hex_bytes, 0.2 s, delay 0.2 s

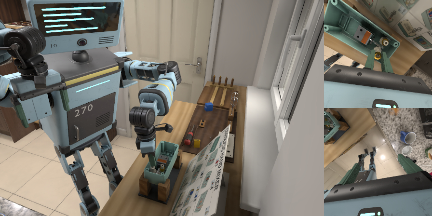R -334 343 546, 0 100 0, -66 0 -75, 110. L -24 608 636, 18 98 1, 0 1 -100, 19. Base. Camera 760, 1 50 87, 100 -2 0

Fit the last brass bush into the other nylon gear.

8008008008008008000008047FF80E7ED7827FDFFF800800800
